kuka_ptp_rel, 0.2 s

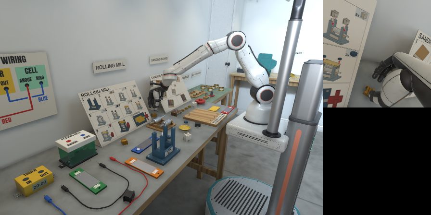R joints -37 28 97 -65 46 86, 662 329 73, 9 8 -99, 93 -37 6, 38, tips 21 37 177, 34 96 178, 9 96 178, -14 57 94, -30 56 85. Torso joints 498. Base. Camera -262 1239 527, 64 -69 -33, -73 -68 0

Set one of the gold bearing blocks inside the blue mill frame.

PTP_REL {A1 0.14, A2 0.52, A3 -0.12, A4 -0.58, A5 -0.19, A6 1.01}
GRIP(38.2)
